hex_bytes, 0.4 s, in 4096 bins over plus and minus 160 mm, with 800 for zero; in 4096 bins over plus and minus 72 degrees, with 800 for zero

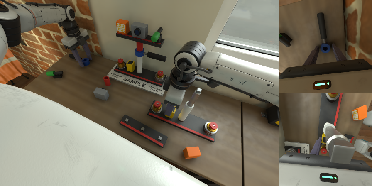R 123 460 255, 0 100 0, -43 0 -90, 33. L -318 497 594, 0 100 0, 46 0 89, 59. Base. Head 28 54. Camera 514, 0 81 59, 100 0 0

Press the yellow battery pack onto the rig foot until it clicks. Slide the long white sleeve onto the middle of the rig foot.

800800800800800800A6080180080F800800800D94800800800800800
